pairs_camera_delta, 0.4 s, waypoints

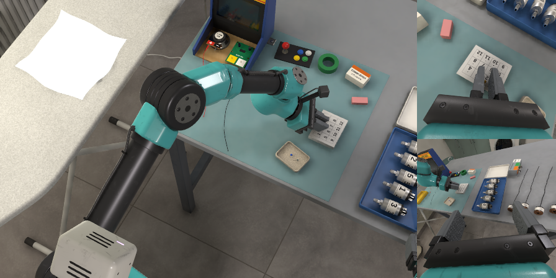R 493 236 1336, 12 -67 73, 99 16 -1, 94. L 310 -43 1687, 79 37 49, -13 88 -45, 12. Camera 2350, -5 -46 -89

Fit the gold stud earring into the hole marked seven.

L: position x=+0 y=+0 z=+0 rotation rx=+0.2 ry=-0.7 rz=+0.3 grip=-6
